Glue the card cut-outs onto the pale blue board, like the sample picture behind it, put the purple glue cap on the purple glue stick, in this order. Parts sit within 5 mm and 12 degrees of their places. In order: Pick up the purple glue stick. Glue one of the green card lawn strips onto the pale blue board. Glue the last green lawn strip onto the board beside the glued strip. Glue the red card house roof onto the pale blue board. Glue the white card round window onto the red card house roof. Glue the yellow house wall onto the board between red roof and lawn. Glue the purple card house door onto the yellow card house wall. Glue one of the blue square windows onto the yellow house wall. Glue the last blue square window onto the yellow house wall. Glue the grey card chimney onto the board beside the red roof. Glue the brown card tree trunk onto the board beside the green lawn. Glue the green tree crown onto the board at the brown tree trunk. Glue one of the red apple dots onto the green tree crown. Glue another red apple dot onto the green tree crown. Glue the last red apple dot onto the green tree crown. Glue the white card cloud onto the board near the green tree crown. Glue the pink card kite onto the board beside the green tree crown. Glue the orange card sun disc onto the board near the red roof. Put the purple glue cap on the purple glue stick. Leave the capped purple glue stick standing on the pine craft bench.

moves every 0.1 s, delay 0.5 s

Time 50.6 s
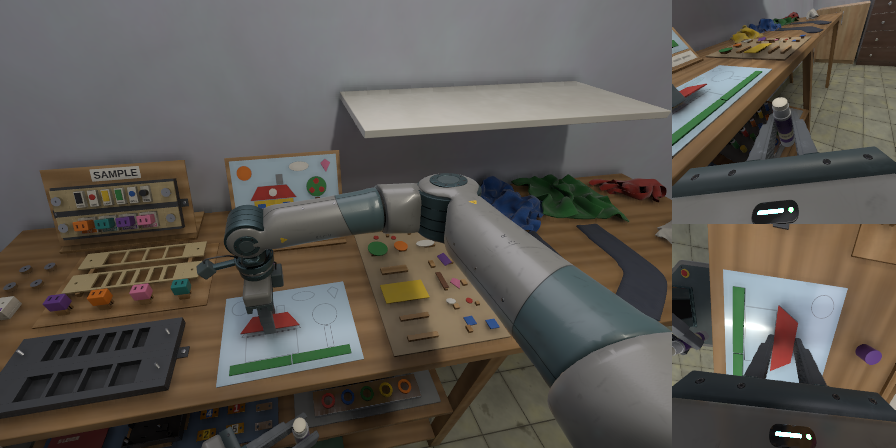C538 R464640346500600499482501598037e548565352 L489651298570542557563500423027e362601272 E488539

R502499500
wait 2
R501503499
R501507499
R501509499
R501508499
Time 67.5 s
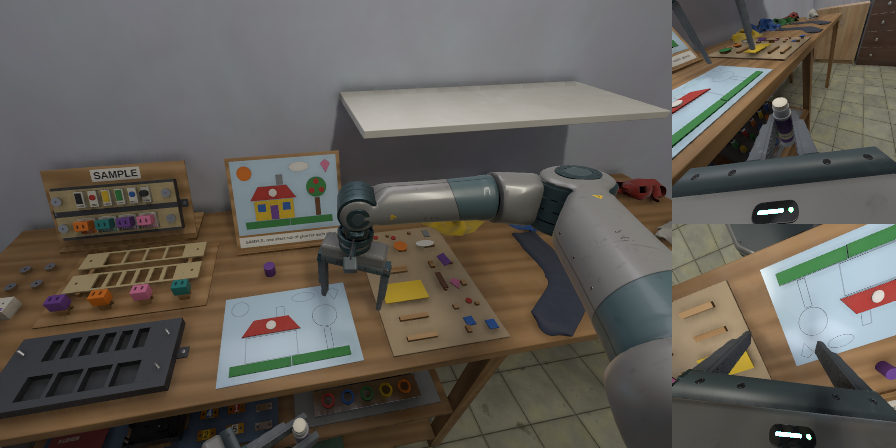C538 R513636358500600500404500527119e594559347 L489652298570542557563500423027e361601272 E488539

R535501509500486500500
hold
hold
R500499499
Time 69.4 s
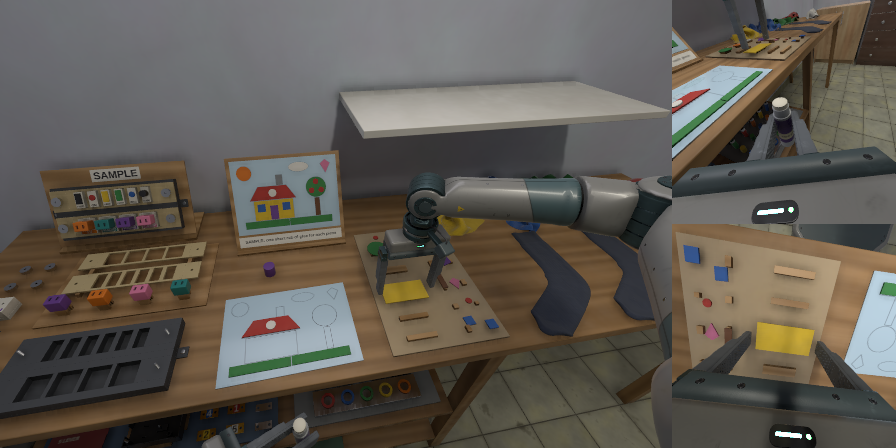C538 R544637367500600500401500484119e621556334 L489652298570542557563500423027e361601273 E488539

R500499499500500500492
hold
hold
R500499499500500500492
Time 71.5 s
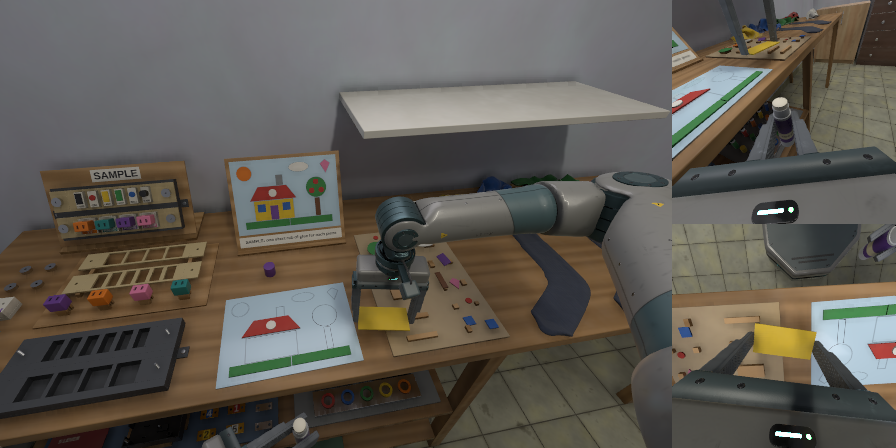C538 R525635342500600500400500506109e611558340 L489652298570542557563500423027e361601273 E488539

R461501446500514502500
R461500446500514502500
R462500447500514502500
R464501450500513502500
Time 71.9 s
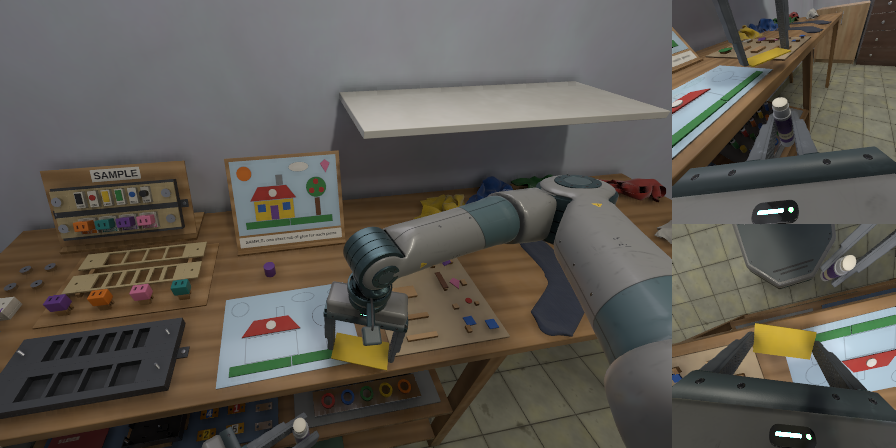C538 R512635324498600501403498523109e596563346 L489652298570542557563500423027e361601273 E488539

R474506462500510502500
R484510476
R494509489500503501500
hold
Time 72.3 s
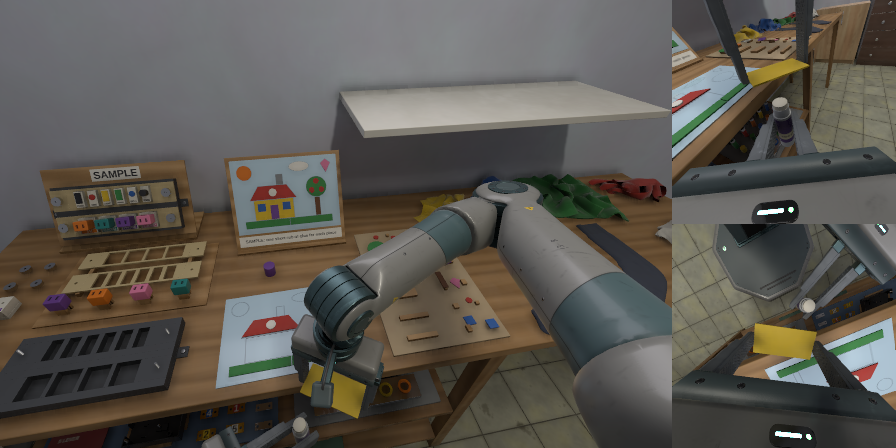C538 R498635306496600502408496539109e574568351 L489651298570542557563500423027e361600273 E488539

hold
hold
R496500501499500499500
R491499504
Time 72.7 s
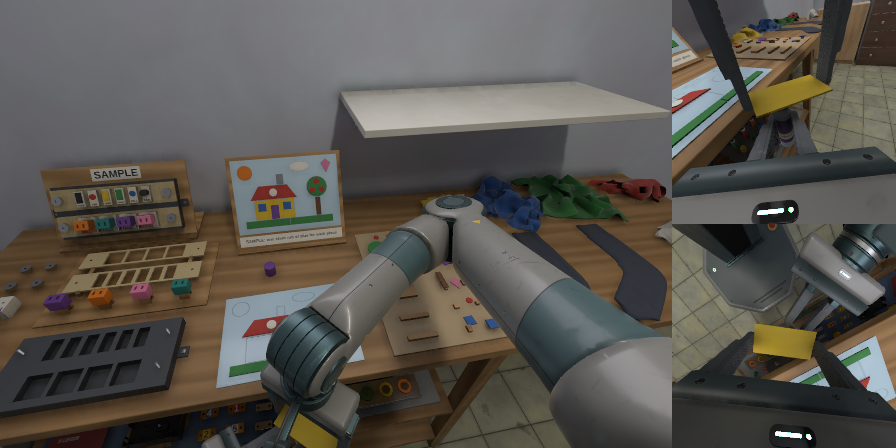C538 R490637294495600503413494549109e554575351 L489651298570542557563500423027e362600273 E488539

R487499507498500498500
R486499508498500497500
R486499509
R486498509499499498500
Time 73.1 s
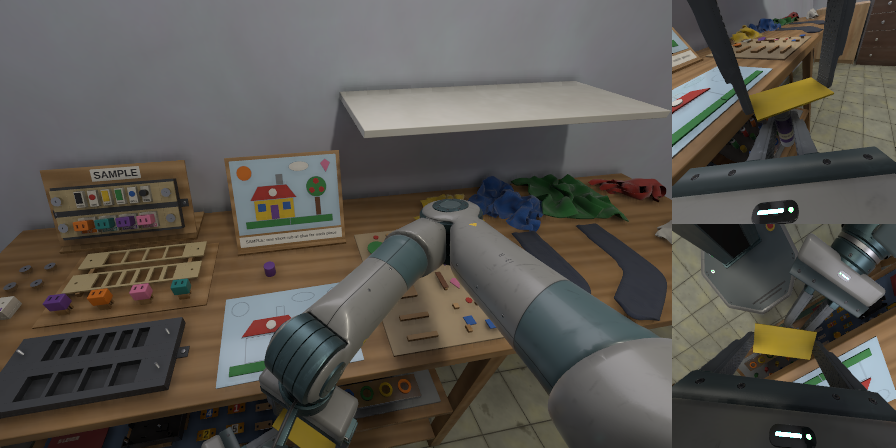C538 R489638293495600503414494550109e553577350 L489652298570542557563500423027e361601273 E488539

R488494510500497499500
R489490514500494499500
R489490522500488500500
R487494530500483500500
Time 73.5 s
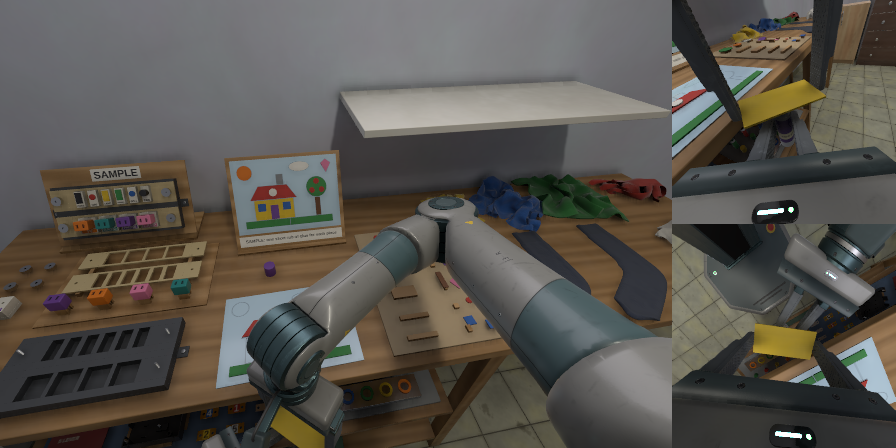C538 R485638296498600501413498550109e550576351 L489651298570542557563500423027e361601273 E488539

R485498537500480500500
R484501540500478500500
R483503541501478501500
R483505540501477501500
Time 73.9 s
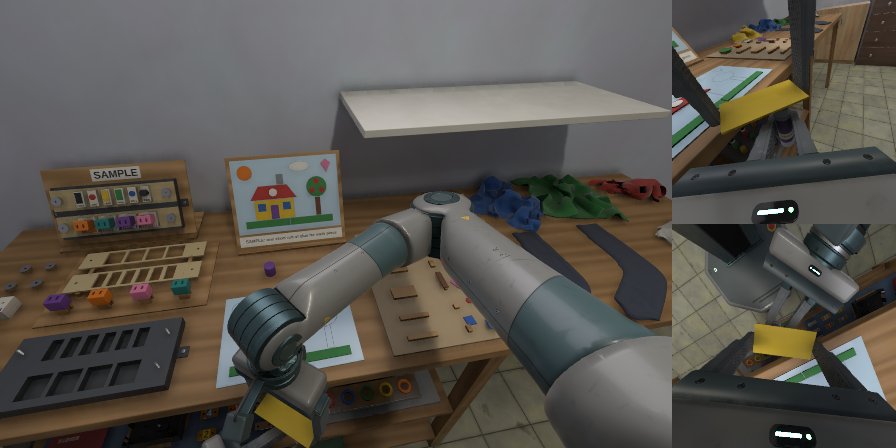C538 R480636300500600500411500546109e547573351 L489651298570542557563500423027e361601273 E488539

R484506538501477501500
R485507537501477500500
R485508536501478500500
R486509534501480500500
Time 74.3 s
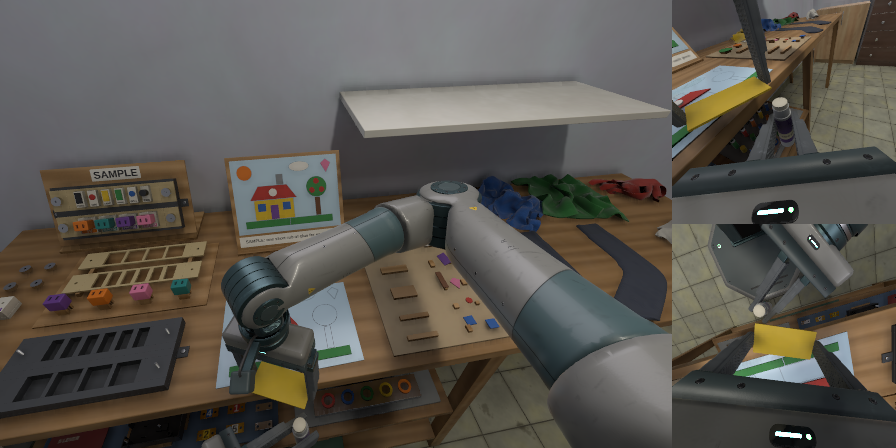C538 R475635312500600499403501524109e549569352 L489651298570542557563500423027e361601273 E488539

R491506524500486501500
R496503512
hold
R501499500501499500500
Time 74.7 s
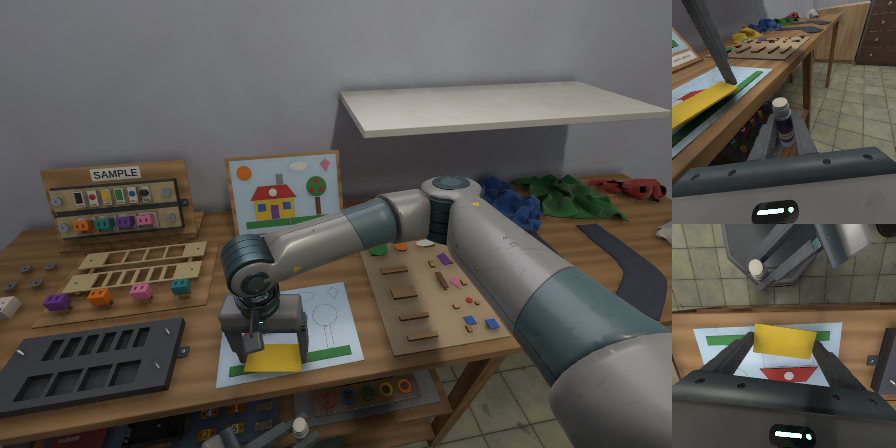C538 R469638325500600500400500497109e550566352 L489651298570542557563500423027e361601273 E488539

R501499499
hold
R501502499
R501506499
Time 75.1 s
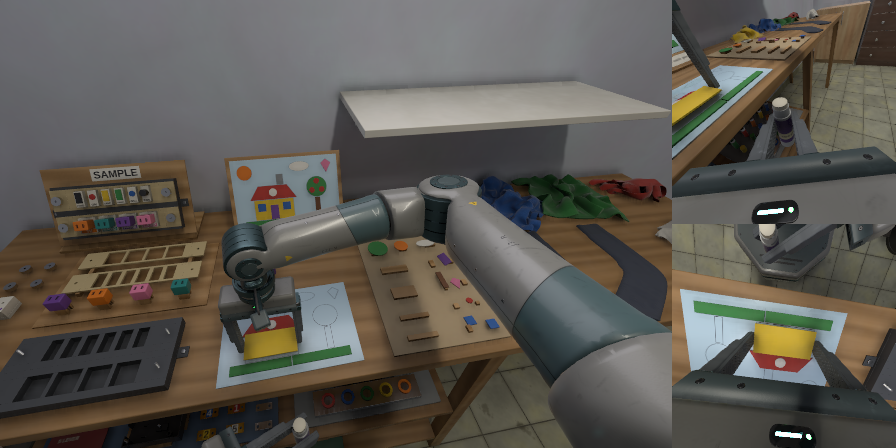C538 R466640333500600499402500482109e549566352 L489651298570542557563500423027e362601273 E488539

R501508499
R501508499
R501505499
R501503499
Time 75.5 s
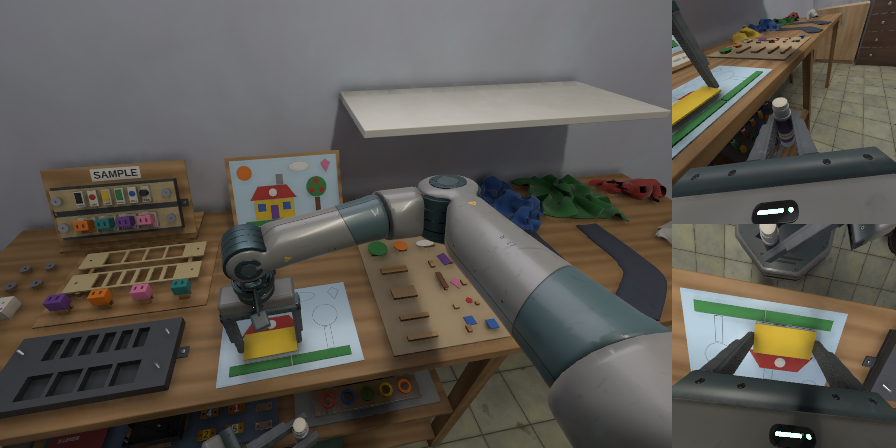C538 R466640333500600500402500481109e549566352 L489651298570542557563500423027e362601273 E488539

hold
hold
R501500499500500500510
R501500499500500500506
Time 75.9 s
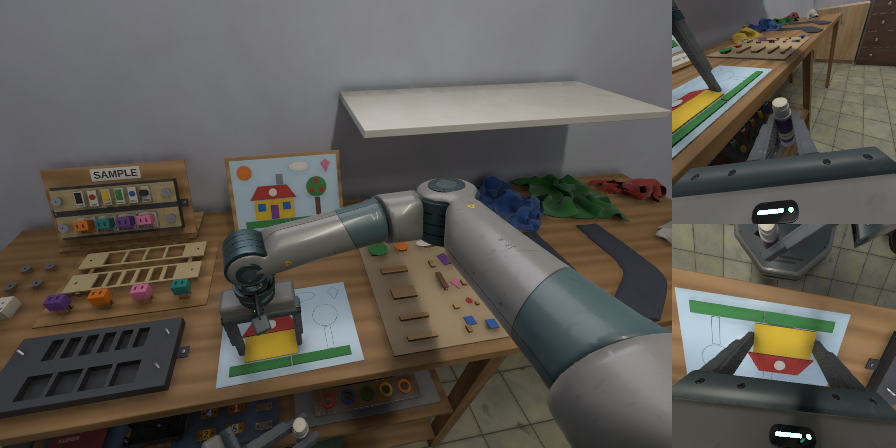C538 R466643333500600500402500481109e548567352 L489651298570542557563500423027e361601273 E488539

hold
hold
R502494500
R504485501500501500500
R516480508500506500500
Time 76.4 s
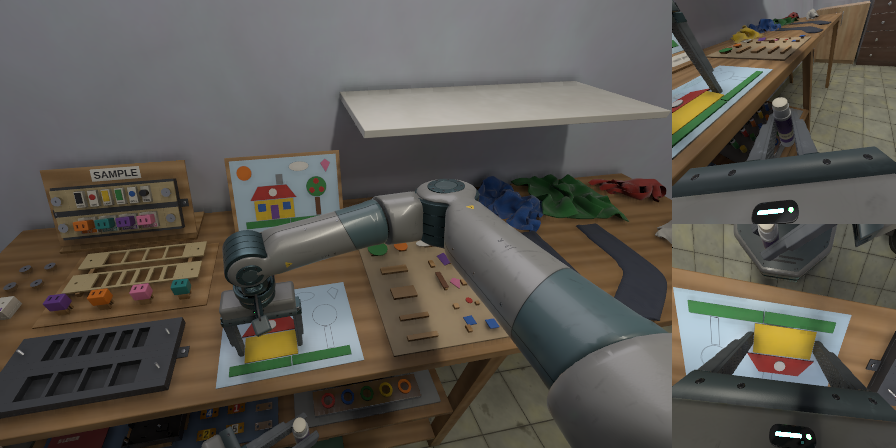C538 R466643333500600500402500481119e548568352 L489651298570542557563500423027e361601273 E488539

R533483519501513499500
R550490528502519498500
R559495533502522497500
R562496534502523497492
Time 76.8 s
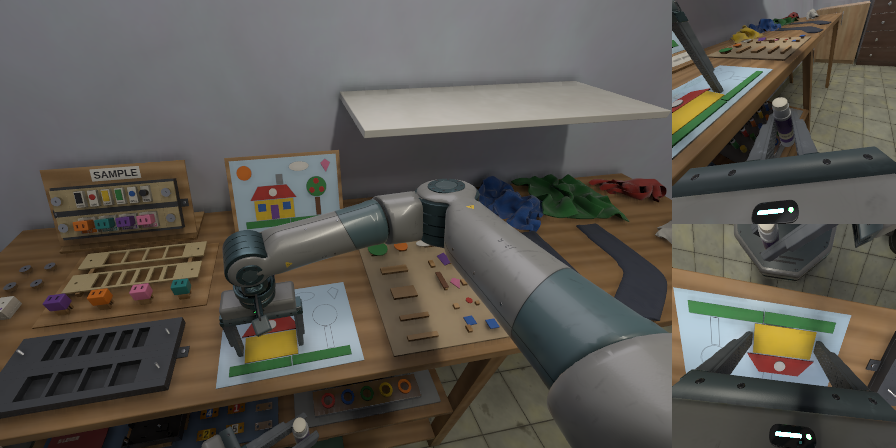C538 R466643333500600500402500481115e549568352 L489651298570542557563500423027e361601273 E488539

R562497534502524497500e556490496
R561497534503524498500e555491493
R561497534503523498500
R561497534503523497500
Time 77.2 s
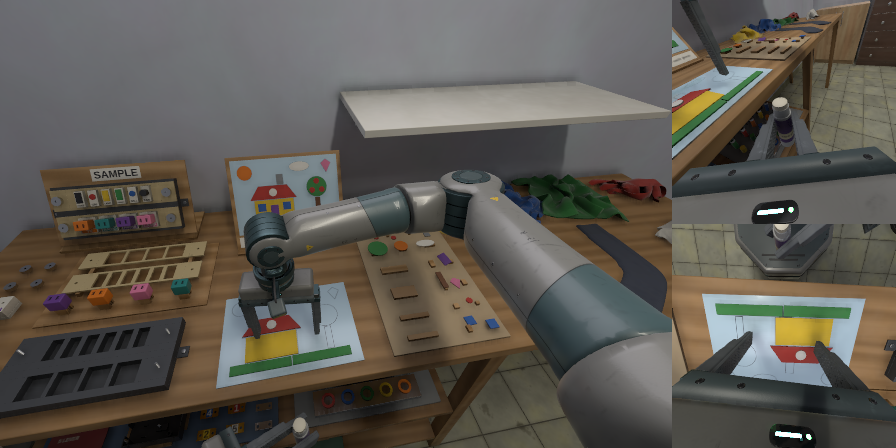C538 R477638340501600501400501497115e558564353 L489651298570542557563500423027e362601273 E488539

R562497534502523497492
R561497534502524497500
R561497534502524497492
R561497534503524497500
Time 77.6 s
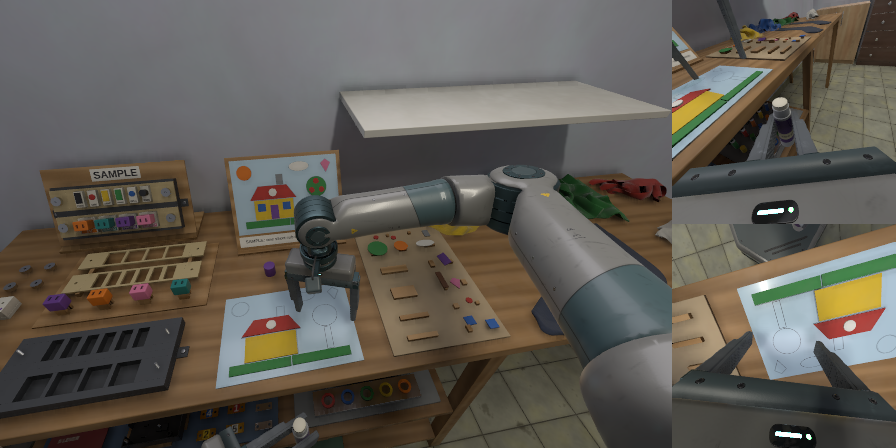C538 R498637351505600503403504525113e577561352 L489651298570542557563500423027e361601273 E488539

R561497534503523497492
R561497534503523497500
R561497533503523497492
R560498533504523496500e526494486
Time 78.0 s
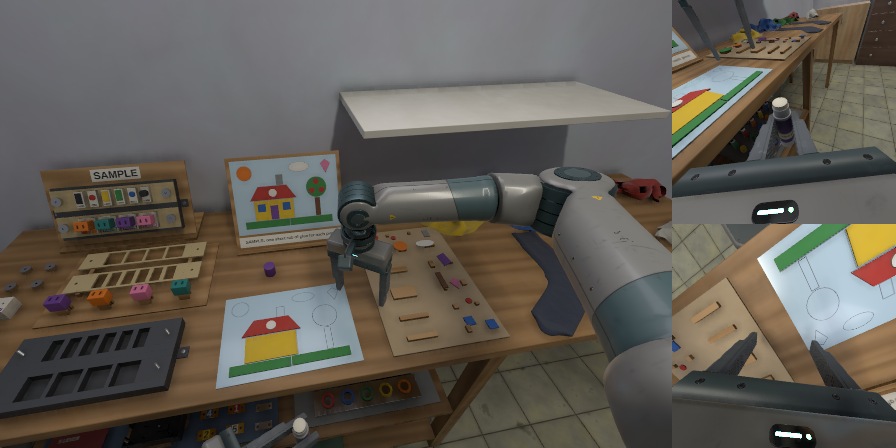C538 R519636363508600503414506550090e594560347 L489652298570542557563500423027e361601272 E488539

R558498532505522494492e518494490
R556498530506520491500e511494494
R554498529507519488492e504496498
R552499528508518487500
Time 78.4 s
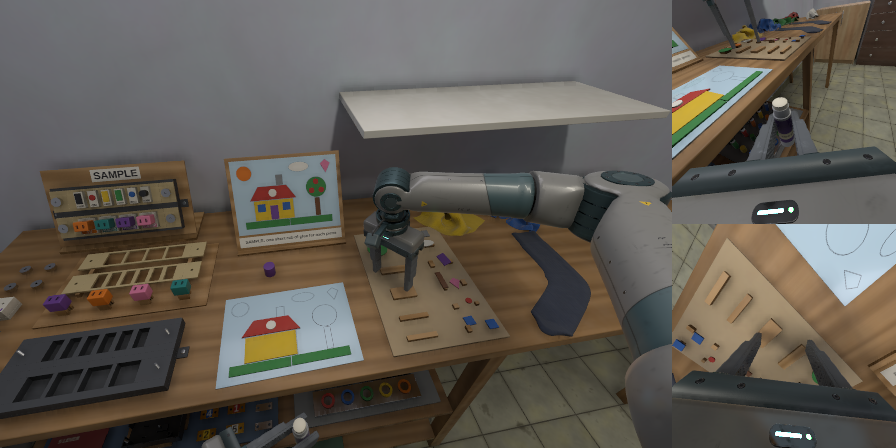C538 R539636375513599503431507572074e608558342 L489652298570542557563500423027e361601272 E488539

R549499526508517486492
R539499520506513489500
R524498512504508493500
hold
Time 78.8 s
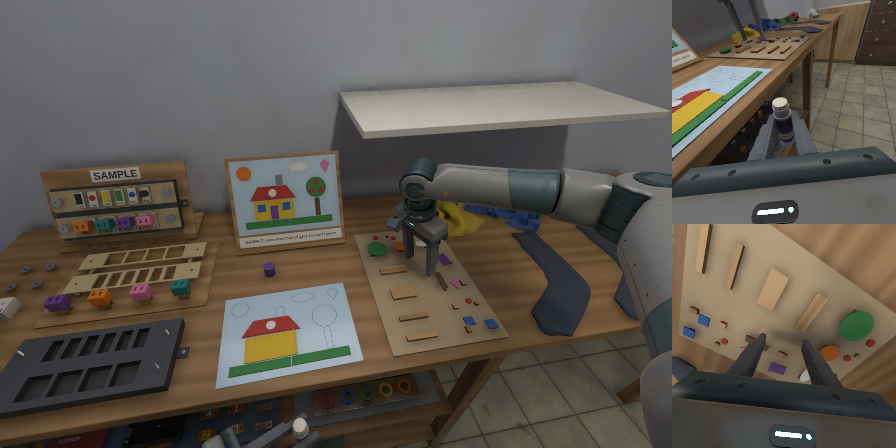C538 R559636386521598504452507588058e615556337 L489652298570542557563500423027e361601272 E488539

hold
hold
hold
R502509499
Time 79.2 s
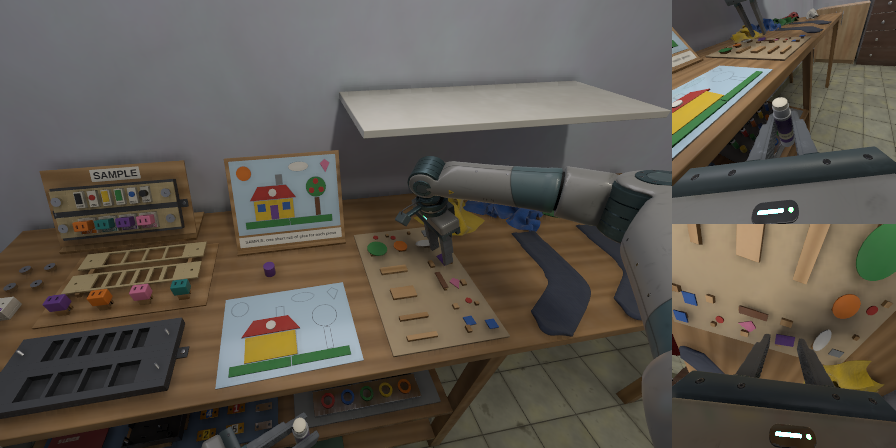C538 R575635394535593506470505595051e616556337 L489651298570542557563500423027e361601272 E488539

R505517500500500501500
R506519500
R505512500
R502505499
hold
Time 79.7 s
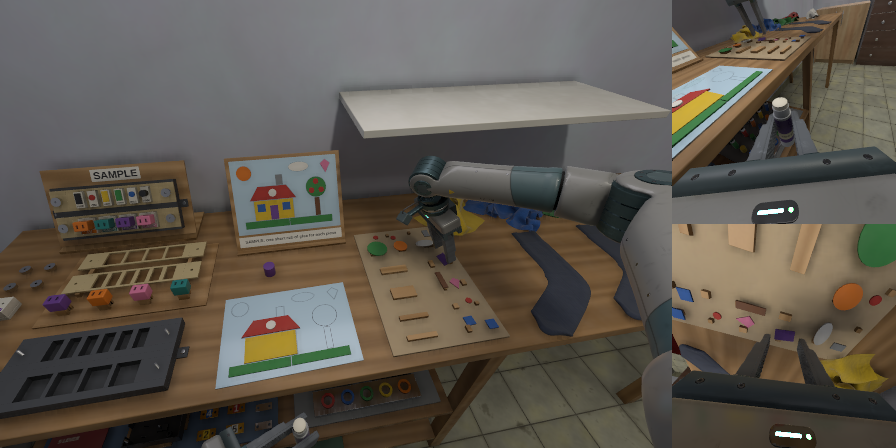C538 R576635395537593506472504596051e616556337 L489651298570542557563500423027e361601272 E488539

hold
R500499499500500500492
hold
R500499499500500500492
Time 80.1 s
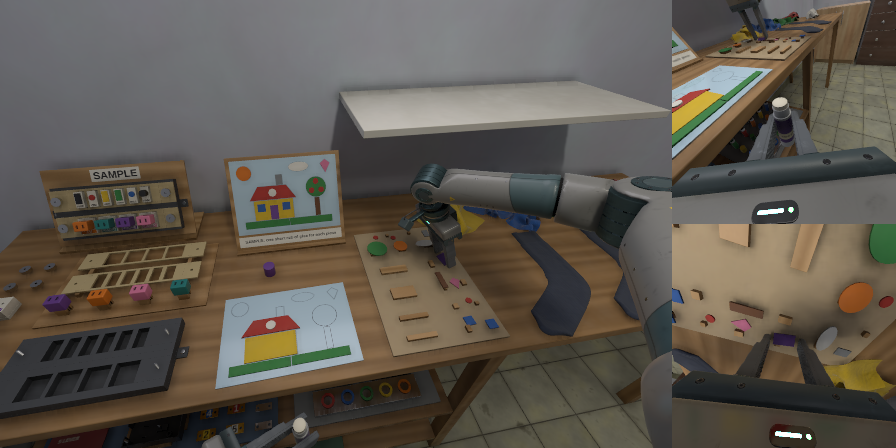C538 R578641395536593506472504596051e616558336 L489652298570542557563500423027e361601272 E488539

R500499499500500500492
hold
R500499499501500500492
R499497499
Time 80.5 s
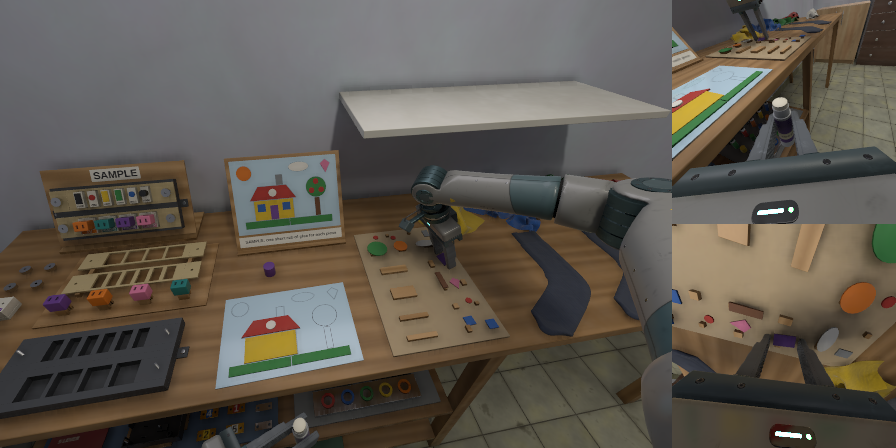C538 R578641395536593506472504596046e616558336 L489651298570542557563500423027e361601272 E488539

R497488498500500501500
R492479494500500502500
R478480479498500508500
R464487462497501515500
R453494449496502520500
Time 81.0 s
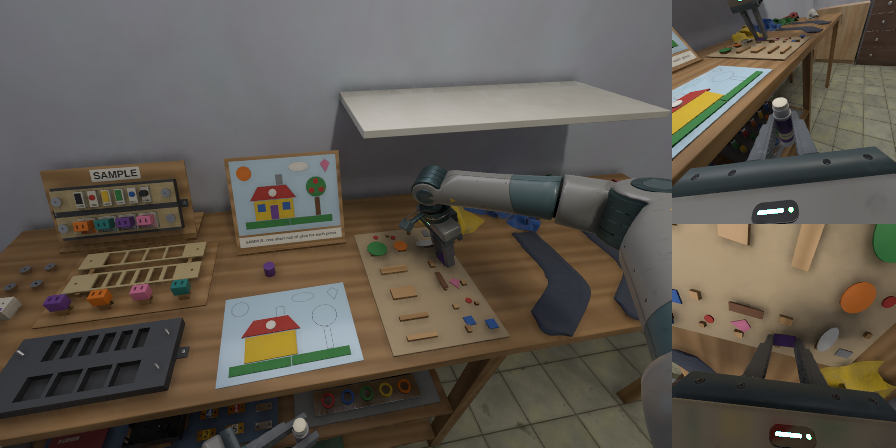C538 R578641395536593506472504596039e616558336 L489652298570542557563500423027e361601272 E488539

R449497444496502522500e520504485
R448498443496502521500e516506487
R448499443496501518500e511505491
R449499443497501512500
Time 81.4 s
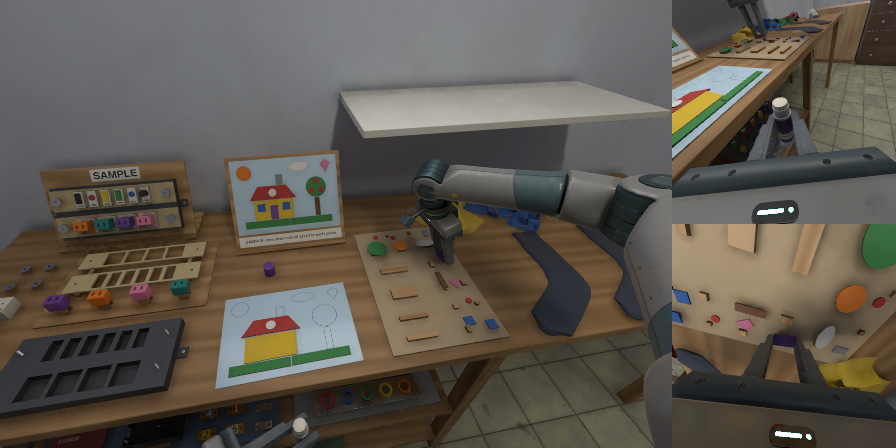C538 R575637393533594506472503596039e618556336 L489652298570542557563500423027e361601272 E488539

R451499444499501507500
R452499444
R453500444500501502500
R453500444500502501500
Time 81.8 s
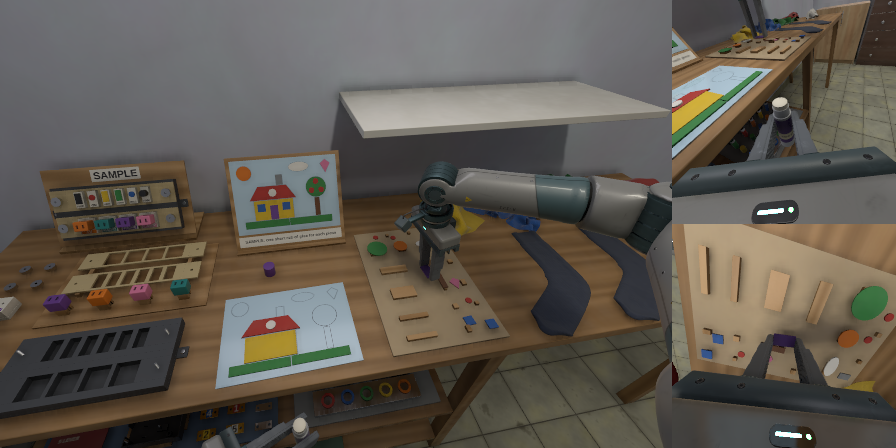C538 R559635376511599503473500596039e624557331 L489652298570542557563500423027e361601273 E488539

R454499444
R454499445501501500500e456510525
R454499445501501500500e450510526
R454500445
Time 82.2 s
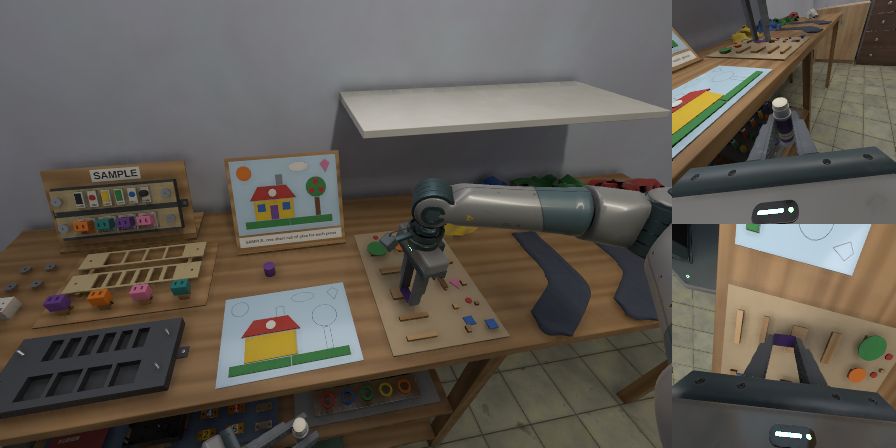C538 R542635358500600501474499597039e623560332 L489652298570542557563500423027e361601273 E488539

R454500445501501501500
R455500445
R455499444501501501500
R454499444
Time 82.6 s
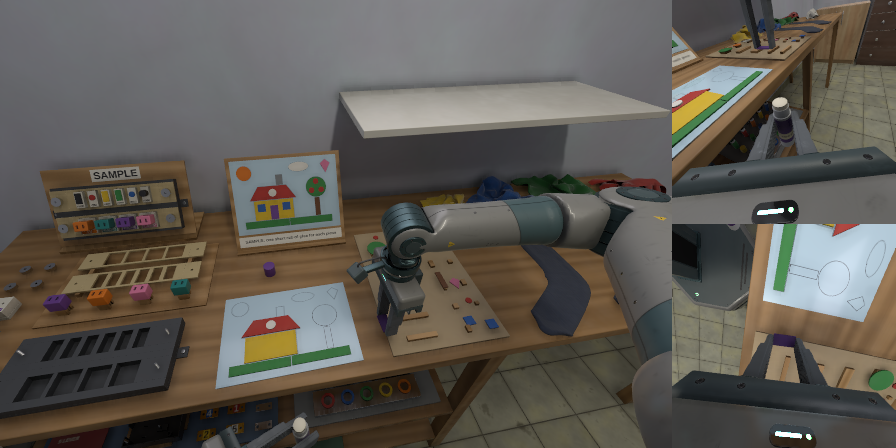C538 R527635339499600502476498597039e611563339 L489651298570542557563500423027e361601273 E488539

R454500444501502500500e414516509
R455500446
R458500449e417505499
R468505461500501501500e437497497
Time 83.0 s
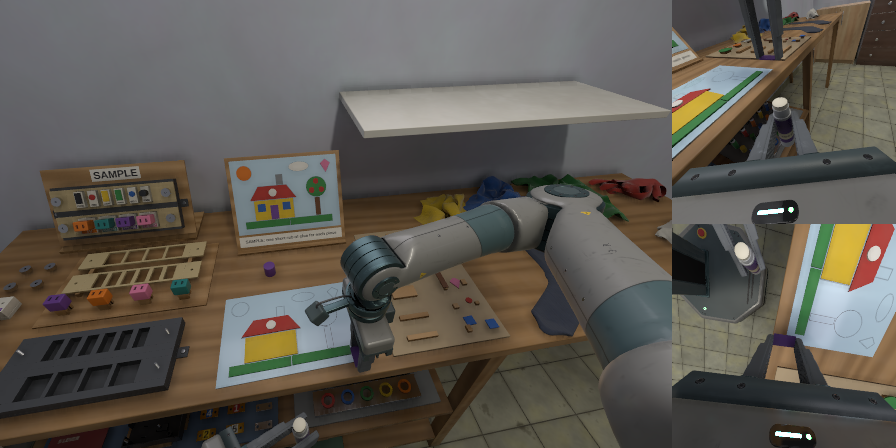C538 R511635321499600504477496597039e591568347 L489651298570542557563500423027e361601273 E488539

R480509475e461495497
R491508488
R498504495
R501501498
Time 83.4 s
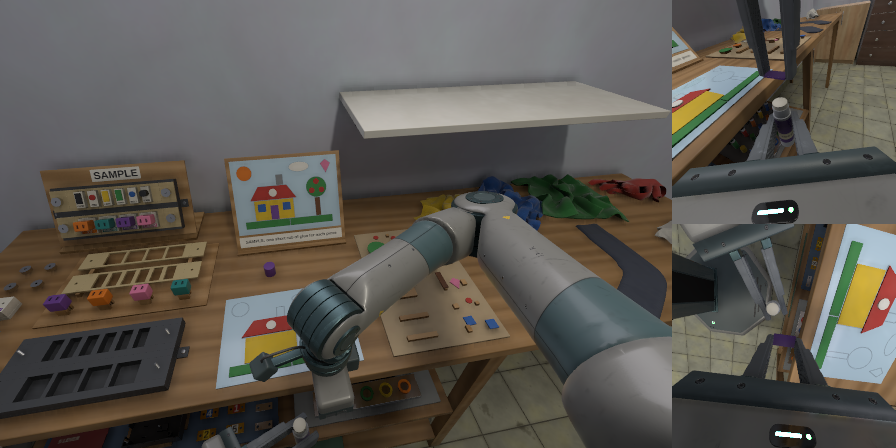C538 R495636303499600505479495598039e562574351 L489652298570542557563500423027e361601273 E488539

hold
hold
R500500502496500503500
R500499506493500504500
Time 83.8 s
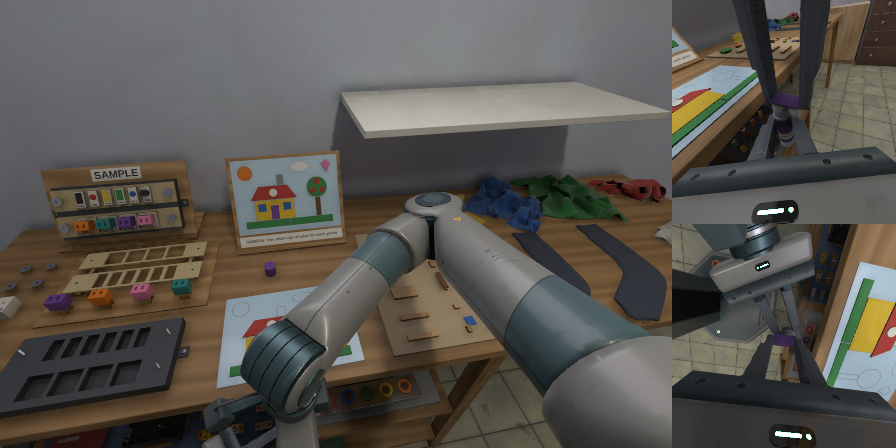C538 R486638292499600506480494598039e544573351 L489652298570542557563500423027e362601273 E488539

R500499509491500501500
R499499510492500495500
R498500510498500492500
R497500510505500492500
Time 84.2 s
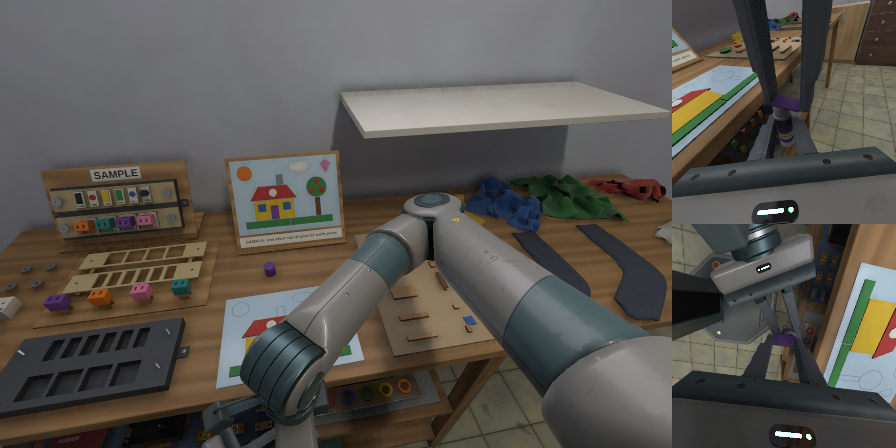C538 R486638292499600505480495598039e544574350 L489652298570542557563500423027e362601273 E488539

R498499509507500498500
R498498509505500504500
R497493513
R493490521500500504500
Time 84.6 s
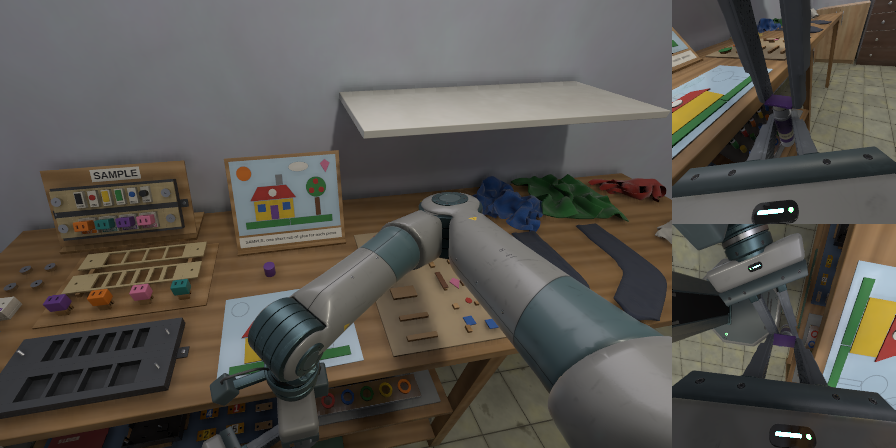C538 R485638295499600496480504598039e551574351 L489652298570542557563500423027e361601273 E488539

R484491534
R475496547499501500500
R469502556
R469508559499502500500
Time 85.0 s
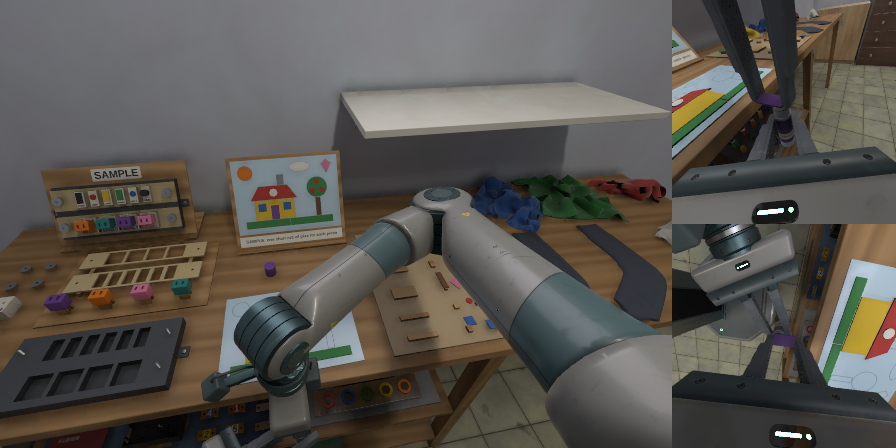C538 R485638298502600501480499598039e548571351 L489652298570542558564500423027e362601273 E488539

R471512556
R474513549
R483509532
R491505516
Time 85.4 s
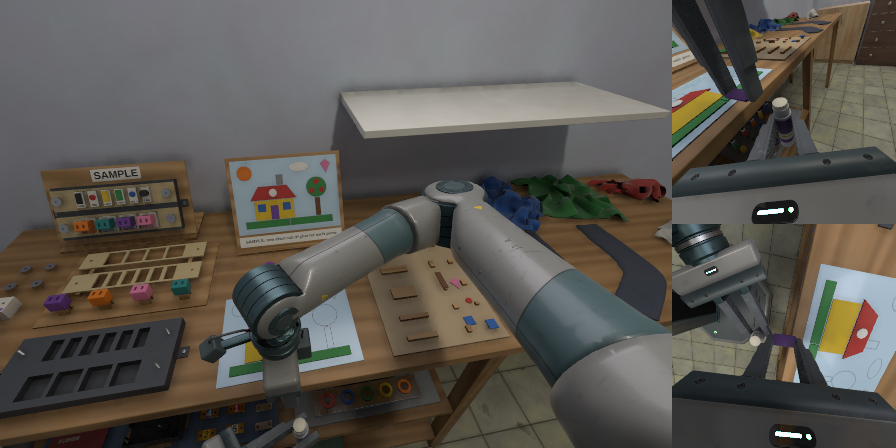C538 R479636311500600500480500598039e552568352 L489652298570542557563500423027e361601273 E488539

R498501504
hold
hold
hold
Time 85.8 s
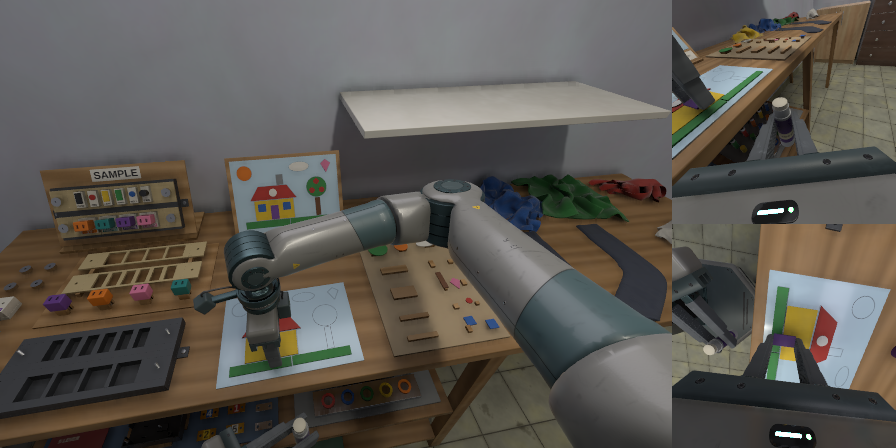C538 R469640329501600499482501598039e551568352 L489652298570542557563500423027e361601272 E488539

hold
hold
R502499499
hold
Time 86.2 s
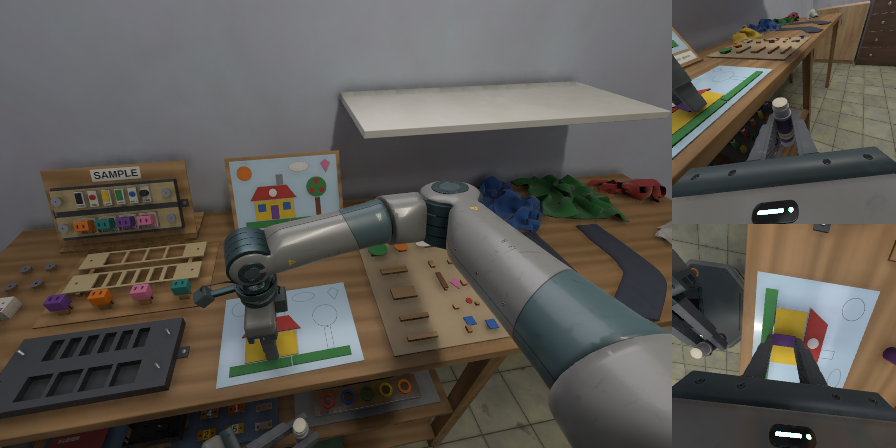C538 R468640332500600500482500598039e550568352 L489652298570542557563500423027e362601273 E488539

hold
hold
R501502500
R501505500
R501507499
R501506499
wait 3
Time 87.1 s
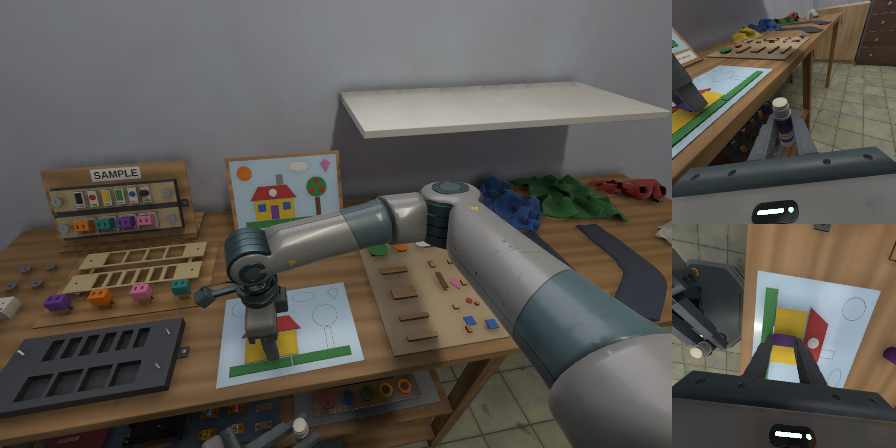C538 R468641332500600500482500598039e550569352 L489652298570542557563500423027e361601273 E488539

R501500499500500500510
R502500499500500500506
hold
hold
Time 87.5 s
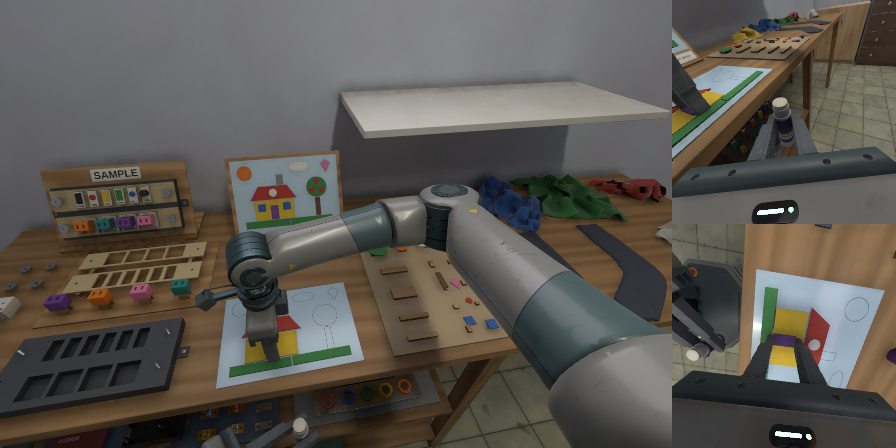C538 R468643332500600500482500598039e550570352 L489652298570542557563500423027e361601273 E488539

R502499499
R505490500
R511481500
R530480503e529485504
R551487504e551488503
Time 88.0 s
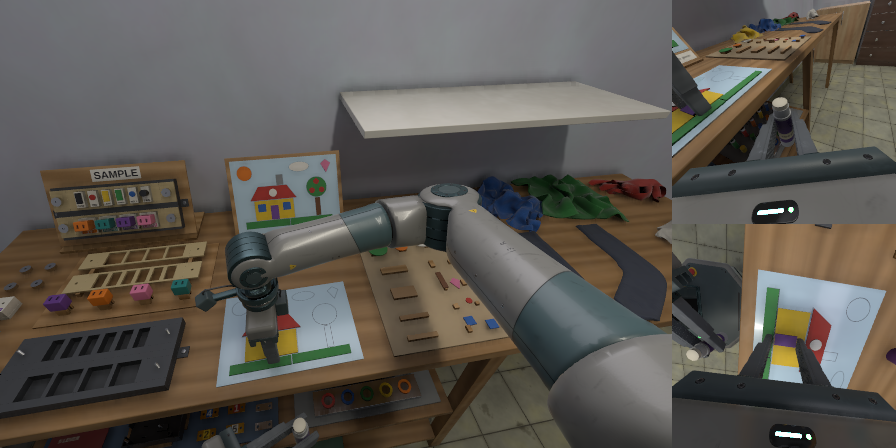C538 R468643332500600500482500598045e550570352 L489652298570542557563500423027e362601273 E488539

R567494506e568491500
R573496507500501500492
R573497507
R572498507500501499492
R572498506499500499494
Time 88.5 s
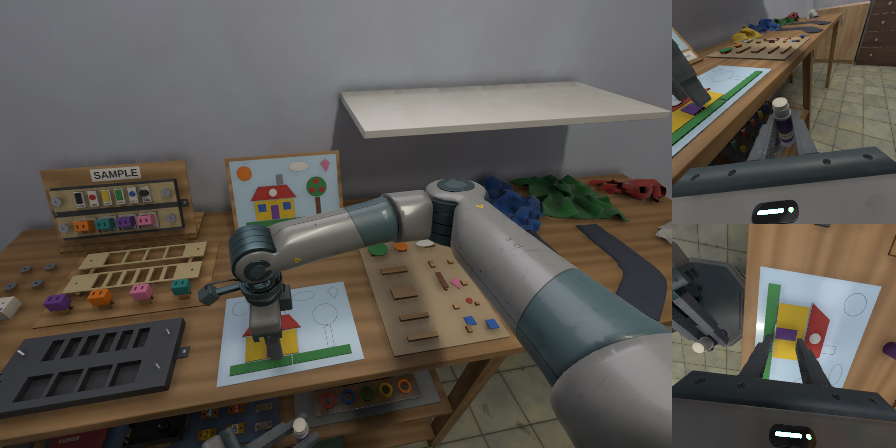C538 R471638332500600500482500598045e554567353 L489652298570542557563500423027e362601273 E488539

R573498507
R573498507
R572498507500501500500e574490465
R572498506e569488461
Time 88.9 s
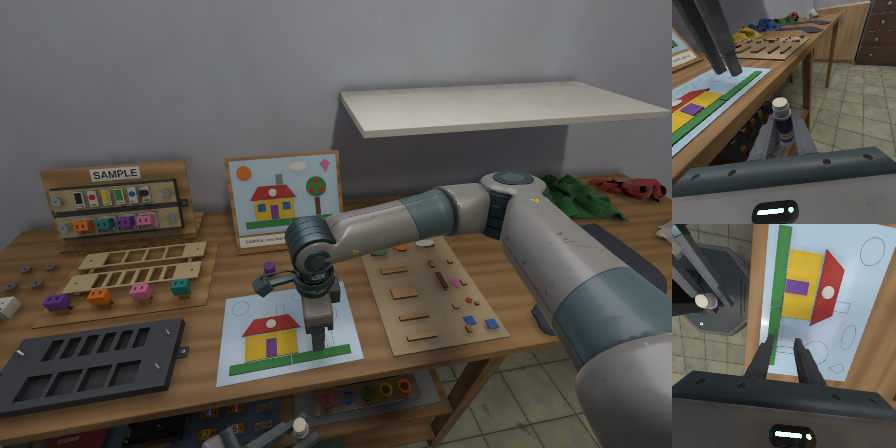C538 R494637334499600500482499598037e577564351 L489651298570542557563500423027e361601273 E488539

R572497507e568488456
R572498507e564490452
R572498507e561489448
R572499506
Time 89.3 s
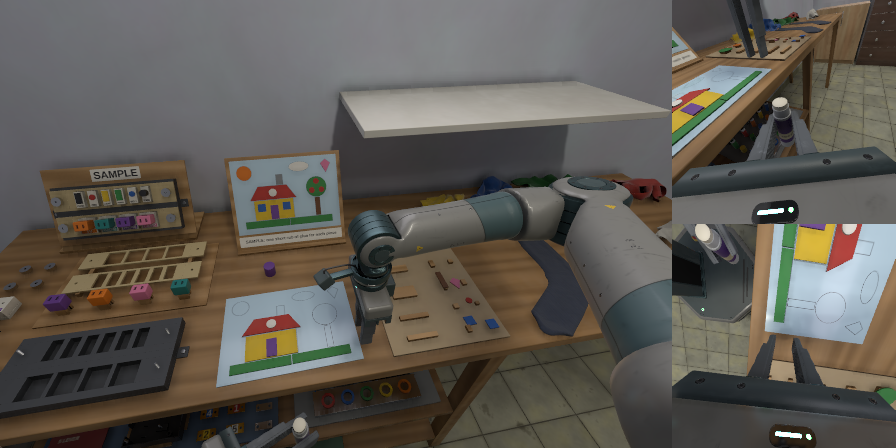C538 R519636337500600500482500598031e603562343 L489651298570542557563500423027e361601273 E488539

R572499506
R572500507
R571500507
R567501506500501499500
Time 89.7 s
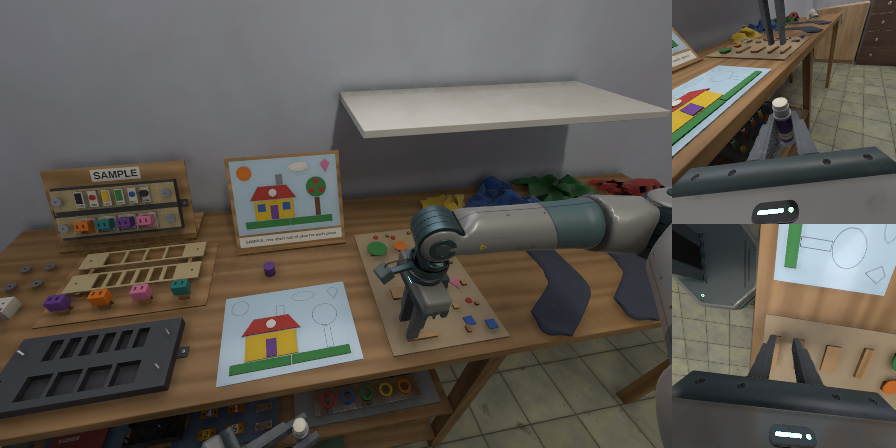C538 R543636339499600500483500599031e627559328 L489652298570542557563500423027e361601273 E488539

R559501505
R540501503
hold
hold
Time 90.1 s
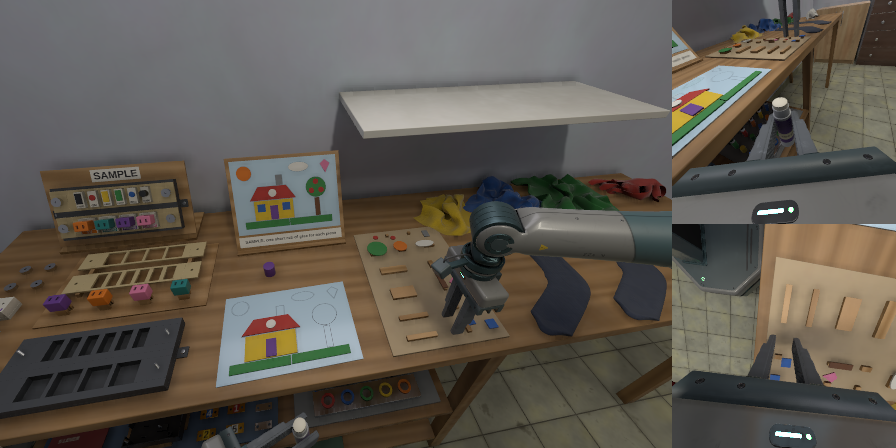C538 R567636342499600500483500599031e645555309 L489652298570542557563500423027e361601273 E488539

hold
hold
hold
hold
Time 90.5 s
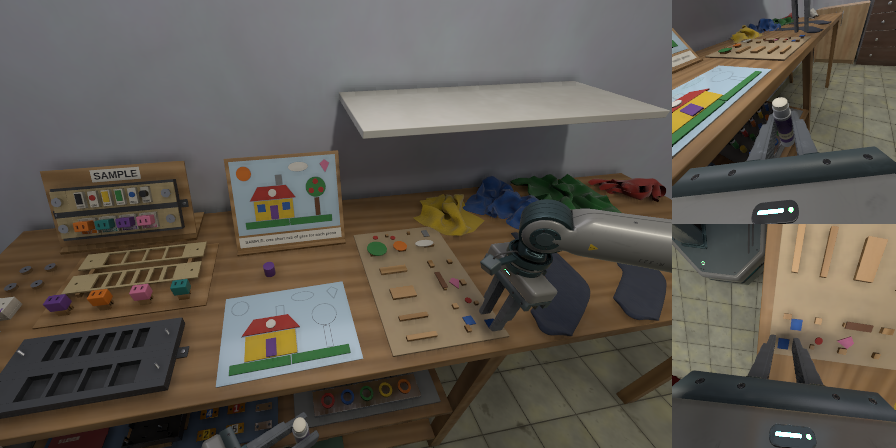C538 R588637344499600499484500599031e654553293 L488652298570542557563500423027e361601273 E488539

hold
R498498499
hold
hold
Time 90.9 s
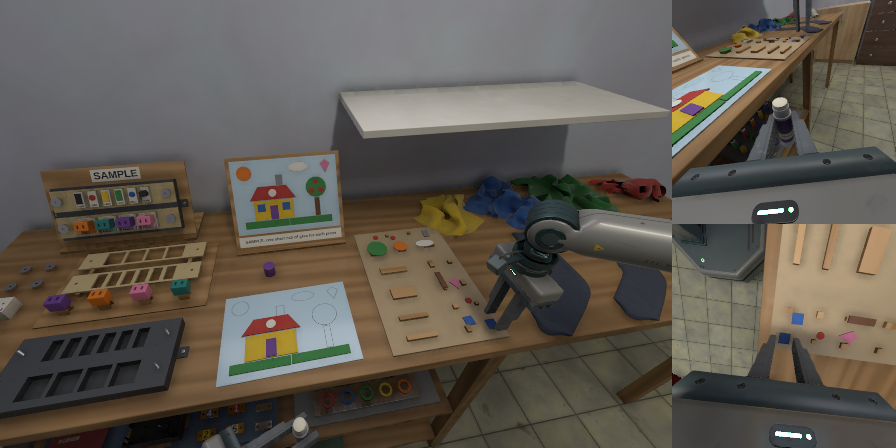C538 R589637344500600500484500599031e655553292 L489652298570542557563500423027e361601273 E488539

R499499499
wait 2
R499505499
R499510499
R499512499
R499509499
hold
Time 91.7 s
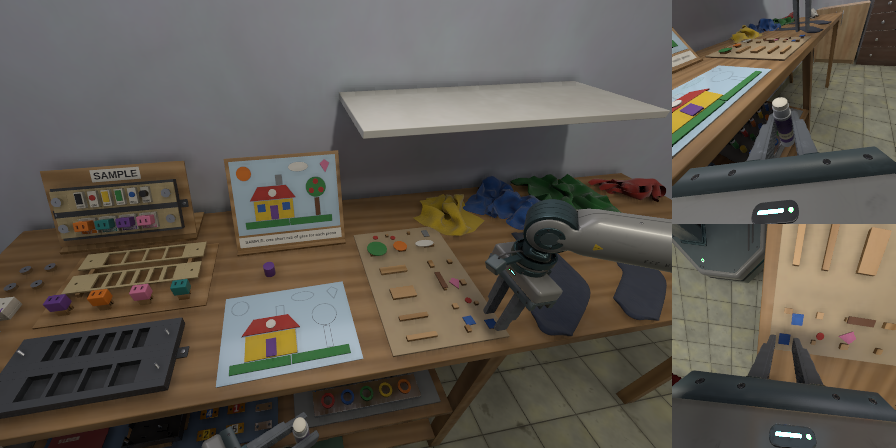C538 R589637344500600500484500599031e655553293 L489652298570542557563500423027e361601273 E488539

hold
hold
R500499499500500500492
hold
